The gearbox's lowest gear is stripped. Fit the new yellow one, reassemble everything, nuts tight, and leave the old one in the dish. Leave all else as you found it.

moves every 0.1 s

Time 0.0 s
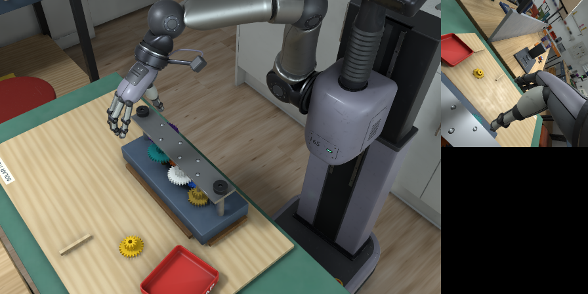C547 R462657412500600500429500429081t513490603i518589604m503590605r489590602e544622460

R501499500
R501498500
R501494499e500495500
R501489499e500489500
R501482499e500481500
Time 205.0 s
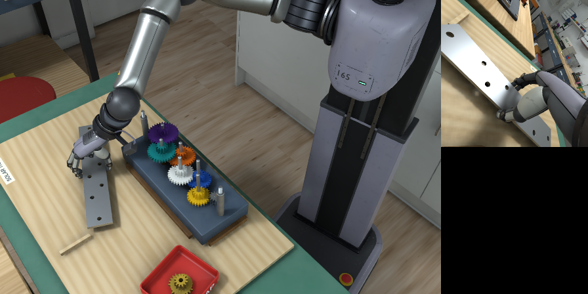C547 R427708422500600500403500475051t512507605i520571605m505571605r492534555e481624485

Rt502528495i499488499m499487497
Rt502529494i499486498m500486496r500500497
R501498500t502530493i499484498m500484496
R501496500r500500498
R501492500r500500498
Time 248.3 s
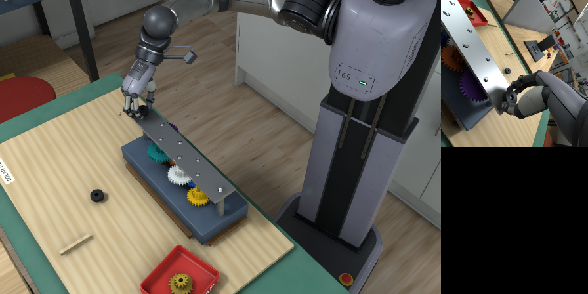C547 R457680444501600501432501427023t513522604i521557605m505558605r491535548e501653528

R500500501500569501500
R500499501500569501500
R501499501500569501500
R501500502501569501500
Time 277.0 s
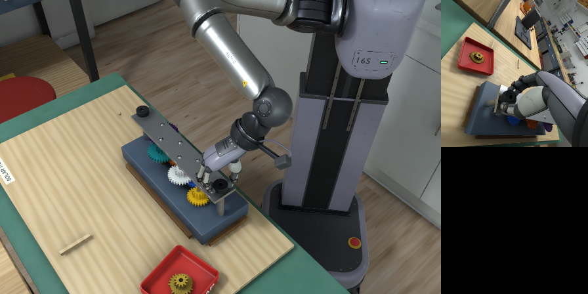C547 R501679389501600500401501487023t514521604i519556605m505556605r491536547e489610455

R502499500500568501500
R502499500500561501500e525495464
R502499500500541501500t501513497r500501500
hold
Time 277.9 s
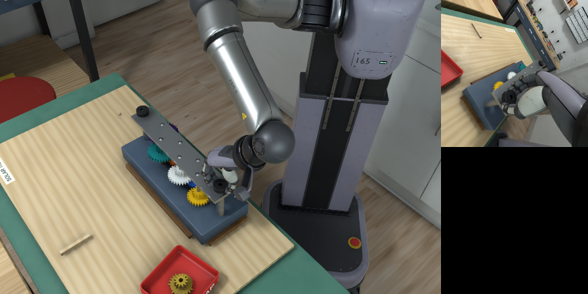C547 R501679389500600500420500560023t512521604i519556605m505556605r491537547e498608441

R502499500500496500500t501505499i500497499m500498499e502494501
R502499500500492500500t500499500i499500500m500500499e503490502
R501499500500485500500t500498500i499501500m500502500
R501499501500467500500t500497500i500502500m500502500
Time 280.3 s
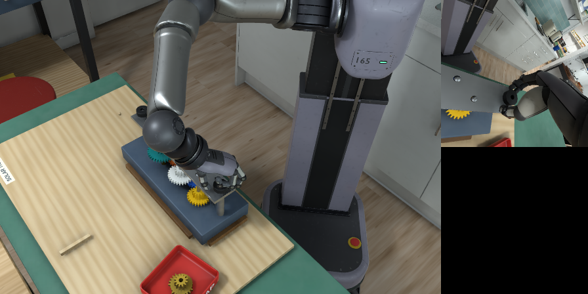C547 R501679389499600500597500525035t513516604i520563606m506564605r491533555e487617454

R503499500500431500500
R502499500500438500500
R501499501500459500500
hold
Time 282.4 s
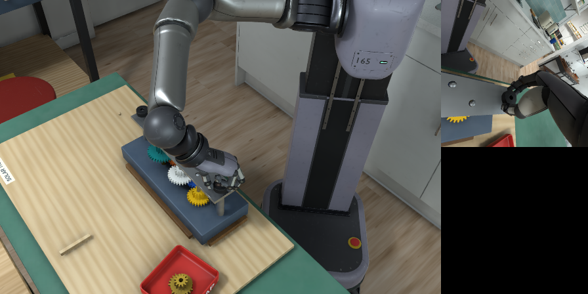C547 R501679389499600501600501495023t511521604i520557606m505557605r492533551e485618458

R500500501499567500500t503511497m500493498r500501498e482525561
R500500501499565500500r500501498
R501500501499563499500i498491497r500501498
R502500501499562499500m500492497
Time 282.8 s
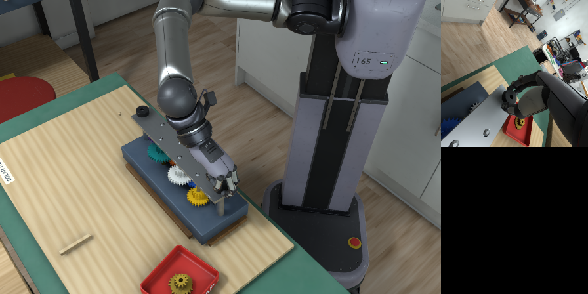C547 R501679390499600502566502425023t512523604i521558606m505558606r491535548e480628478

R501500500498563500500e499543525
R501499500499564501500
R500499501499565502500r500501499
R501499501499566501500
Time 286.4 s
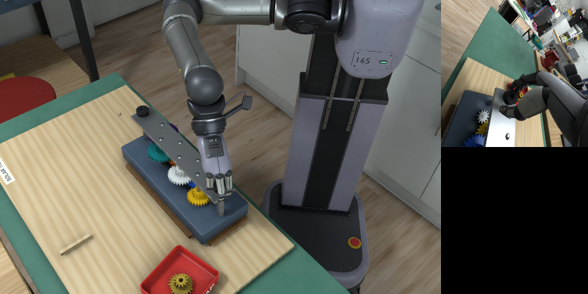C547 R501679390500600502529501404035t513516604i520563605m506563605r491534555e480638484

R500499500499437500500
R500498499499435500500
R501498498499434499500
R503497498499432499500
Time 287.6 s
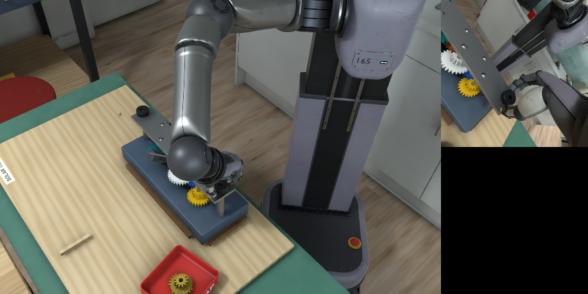C547 R501679389500600500562500578035t513516604i520564605m506564605r491534555e496616439

hold
R501499501
Rt500504500i500495500m500495500
R501499501500502501500
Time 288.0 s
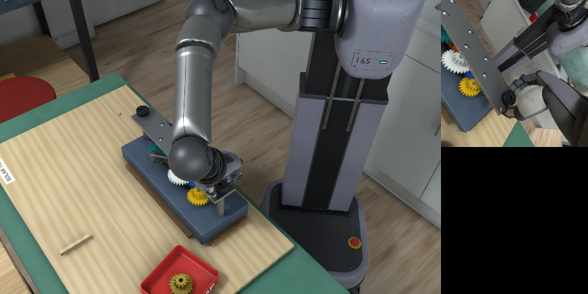C547 R501679389500600500560500580033t513517604i520562605m506563605r491534555e496616439

R500500501500503500500t500504500i500495500m500495500
Rt500503500i500495500m500495500
Rt500499500i500495500m500495500
Rt500501500i500499500m500499500
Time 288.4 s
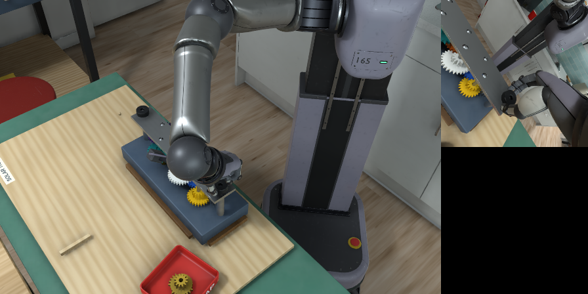C547 R501679389500600500562500579026t512519604i520557606m506557606r491534555e496616439

R501499501500502501500t501506499i500497499m500498499r500500499
R500500500500507501500t501512497i499496498m499497498r500500497
R501500500500516500500t502513497i499494498m499495498
R501499501500534500500i499493498m500494498
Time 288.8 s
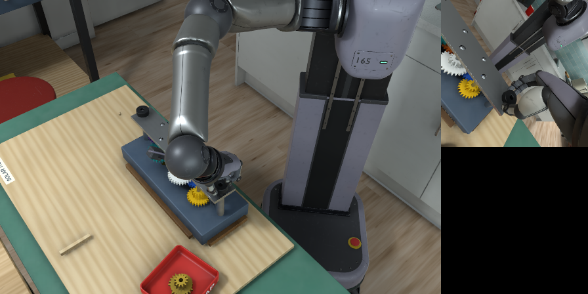C547 R501679389500600500568500573024t512521604i520557605m505557605r491534553e495616440

R501499501499552500500r500500498e478503533
R500499501499563500500r500500498
R500499501500568500500r500500498
R500499501500569500500
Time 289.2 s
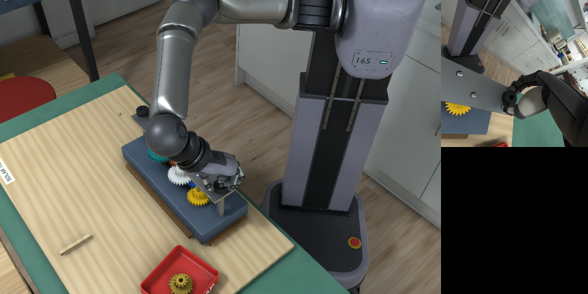C547 R501679389499600500599501514023t512521604i520557605m506557605r492534551e487617454

R500499502500569500500r500500498e478518564
R500500502499566500500
R500500502499564499500
R501500501499562499500i499492498m499492497r500501498
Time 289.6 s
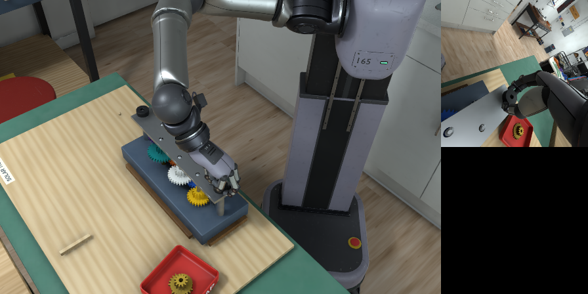C547 R501679390499600501578502438023t512523604i520558605m506559605r492534549e481625475

R502500500499562500500e496552535
R501500500499563500500e499539524
R501499500499563501500
R500499500499564501500
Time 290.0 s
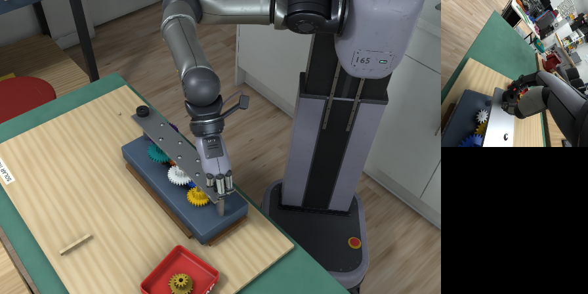C547 R501680390501600502515501401023t512523604i521558605m505558605r491535547e480638484

R500499500499565501500
R500499500499566501500
R501499500499567502500i498491498m500493498r500501499
R501499500499568502500
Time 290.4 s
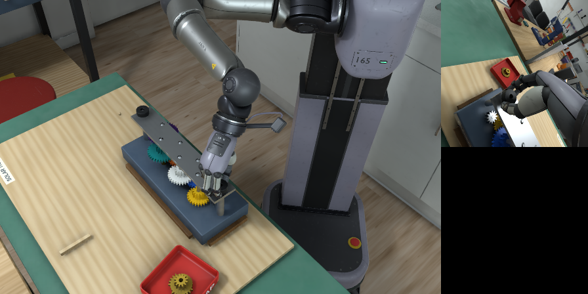C547 R501680390501600501440502420023t514522604i521558605m505557605r491535547e480626475

R501499500499569502500
R501499500499569501500
R501499500499569501500
R501499501500568501500
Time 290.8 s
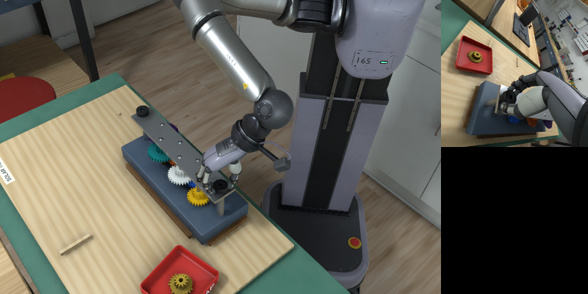C547 R501680389501600500400501491023t513521604i520556605m505556604r491536546e489611454

R501499501500568501500t500512497i499494499m500496499
R502499501500558501500e524494466
R502499501500536501500
hold
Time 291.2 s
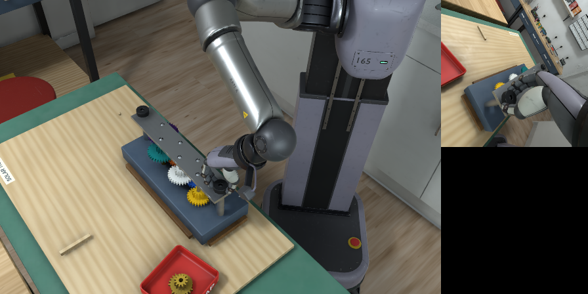C547 R501680389500600500416500554023t512521604i520557605m505556605r491536546e498608441

hold
hold
R501499501500499500500t501510498i499495499
R501499501500496500500t500504500i500498500m500498500e502495501
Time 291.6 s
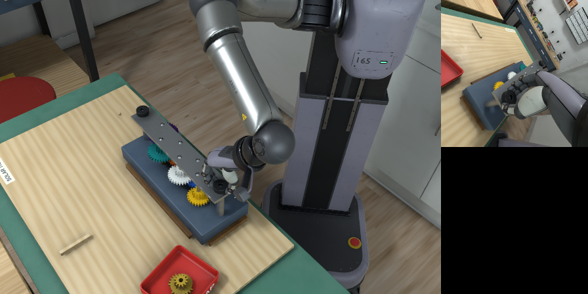C547 R501680389500600501420499560024t512521604i520557605m505556605r491536546e498608441

R501499501499492500500t500499500i500501500m500501500e503490503
R501499501499484500500t500498500i500502500m500502500
R501499501500467500500t500497500i500503500m500503500
R500499500500449500500t500496500i500504500m500504500
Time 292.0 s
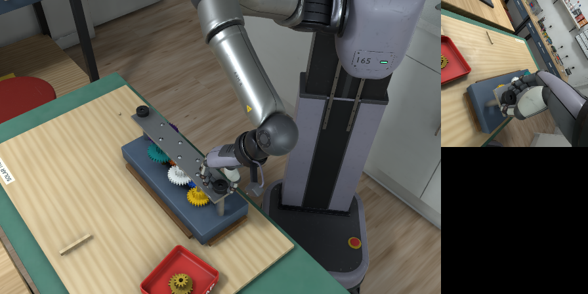C547 R501680389500600500407500536029t512518604i520559606m505559605r491536546e498605443

R501499501500437500500e477500540
R501499501500433500500
R502499501500432500500t500500499i500502500m500502500r500499504e466525557
R502499501500433500500t500501500
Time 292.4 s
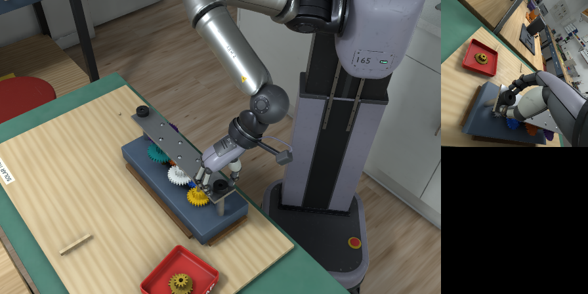C547 R501680389501600500406501467034t512515604i520562606m505562605r492536547e489607459

R502499501500434500500t500500501r500499504e469555565
R502499500500436501500t500500501r500499505e476575559
R503500499500437501500
R501500500499438501500r500499504e495567535
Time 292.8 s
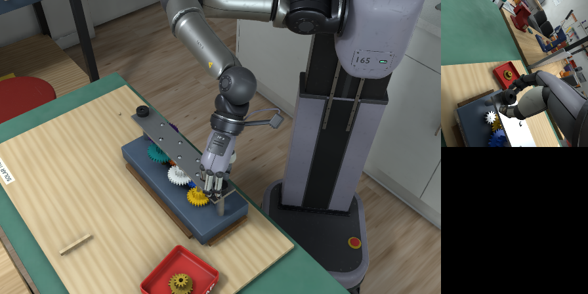C547 R501679390501600501457501410035t512516605i520563606m505563605r492534553e480629479

R500500500499438500500
R499500501500438500500
R499499500500437500500
R500499499499437500500
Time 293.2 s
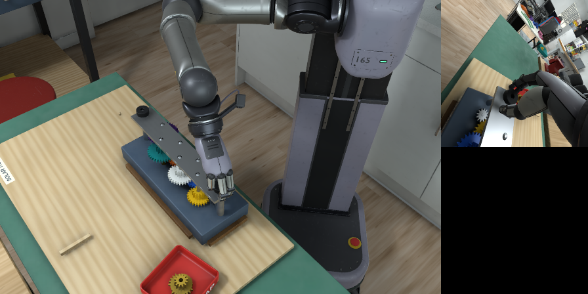C547 R501680390500600502539502408035t512516605i520563606m505563605r492534556e480637484

R500499499499437500500
R500499499499435500500
R502497499499433499500
R503497498499432498500
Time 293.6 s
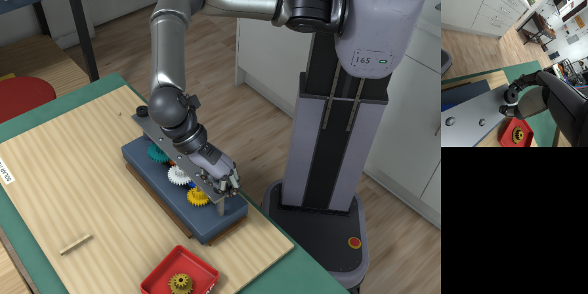C547 R500680390499600501593502463035t512516605i520564606m505564605r492534556e481622470

R504498498499431498500m501500500
R504499499499431498500
R504499499500431499500
R503499500500431500500
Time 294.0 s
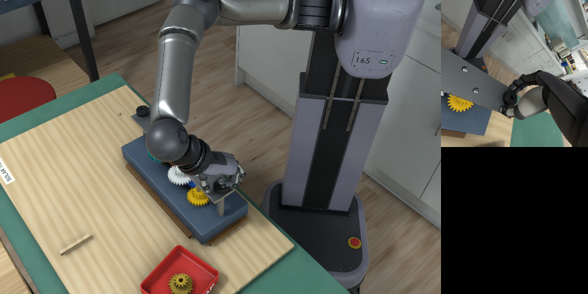C547 R501680389500600500590500544035t512516605i520564606m506563605r492534556e489617449

R502499500500438500500e523501463
R501499501501459500500
hold
hold
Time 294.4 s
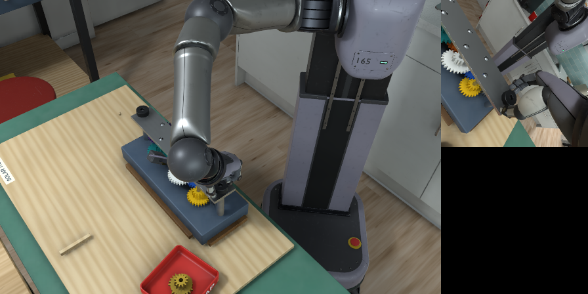C547 R501680389500600501560499580035t512516605i520564606m506563605r492534556e496617439

hold
hold
R502499500499501500500t500506500i500494500m500495500
R502498500499502500500
Rt500506500i500494500m500495500
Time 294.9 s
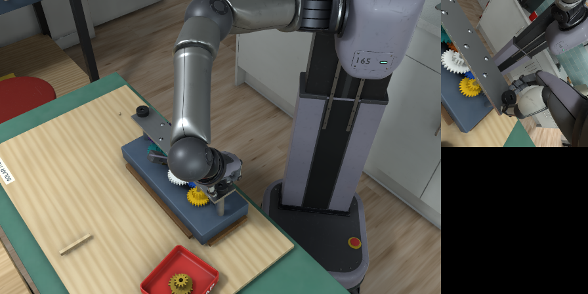C547 R501679389500600500561500579028t512519605i520559606m506560605r492534556e496617439

Rt500501500i500493500m500495500
Ri500498500m500495500
R501499500500502501500t500504499i499497499m500499499
R501499500500506501500t501511497i499496498m499498498r500500499
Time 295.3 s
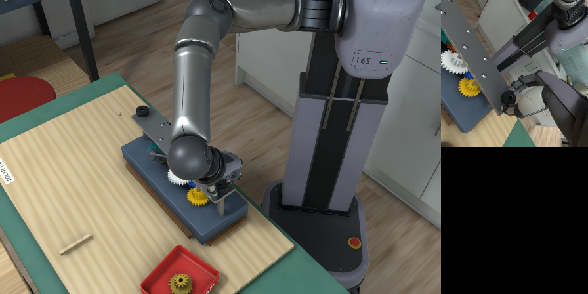C547 R501679389500600500562500578025t512519605i520557606m506557606r492534556e495617439

R501499500500515500500t501515496i499493498m499496498r500500497
R501499501500533500500t502515496i499492498m499494498
R501499501500551500500m500494498
R501499501500562500500t502513497i499491498r500500498
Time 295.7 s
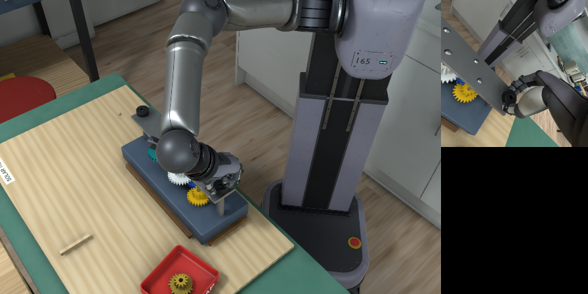C547 R501680389499600500585500553023t512522604i520557606m505557605r492534553e492617445

R501499501500567500500r500500498
R500499501500568500500
R500499502499569500500i498492498r500500498e477517564
R500499502499567500500
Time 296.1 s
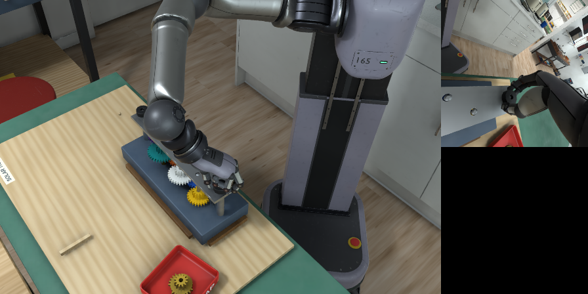C547 R501680389499600501597502474023t512522604i521557606m505558605r492534551e483619464

R501500502499564500500r500501498
R502500501499562499500
R502500500499562500500
R501499500499563500500t503511497i498490498m500492498r500501498e499542525
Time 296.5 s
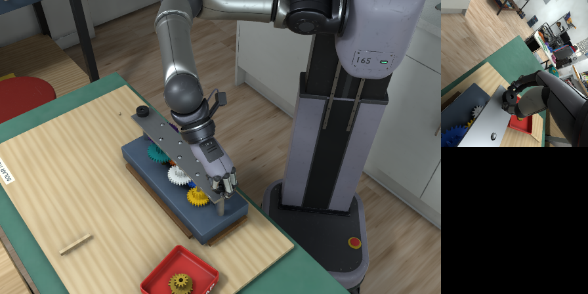C547 R501680390500600501559501419023t511523604i520558606m505558605r492534549e480633481

R501499500499564501500
R500499500499566501500
R500499500499566501500
R500499500499566502500
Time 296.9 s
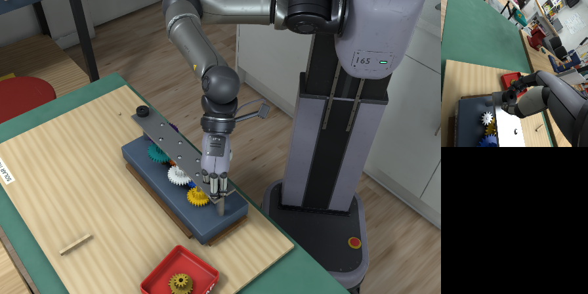C547 R501680389501600501476501403023t512522604i520558606m505558605r492535547e480636482

R501499500499567502500
R501499500500568502500e518432441
R501499500500569502500
R501499500500569502500
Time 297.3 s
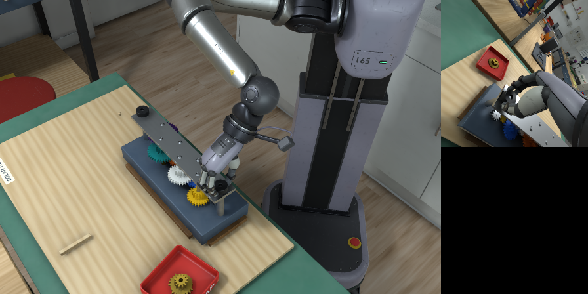C547 R501680389502600500413502451023t512521605i520557606m505557605r492535547e484615464

R501499500500569502500
R501499500500569501500e528490449
R501499500500569501500t502514496m500496498r500501500
R502499500500558500500e524496466
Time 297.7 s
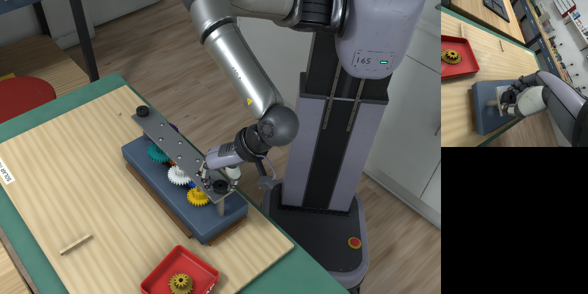C547 R501680389500600500406500533023t512521605i520556606m505556605r492536547e495608445

R502499500500536501500
hold
hold
hold
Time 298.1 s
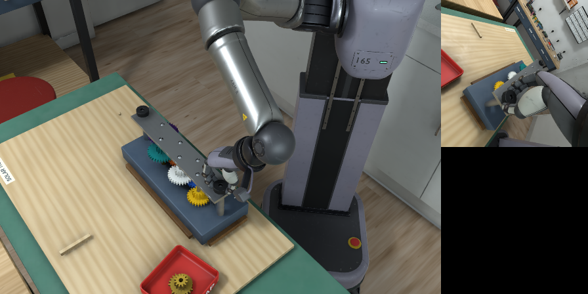C547 R501680389500600500420500561023t511521604i520557606m505557605r492536547e499607440

hold
R501499501500498500500t502508499i500495499m500497500
R501499501500496500500t500501500i500499500m500499500
R501499501500492500500t500499500i500501500m500501500
R501499500500484500500t500498500i499503500m500503500
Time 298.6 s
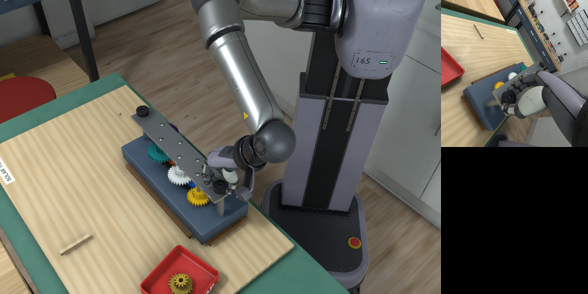C547 R501680389500600500418500557026t512520605i520558606m505558605r492536547e499607441

R501499500500467500500t500497500i499504500m500504500
R501499501500449500500t500495500i500506500m500505500r500499502e482498529
R501499502500438500500t500497500i500504499r500499504
R501499502500433500500t501498500r500499504
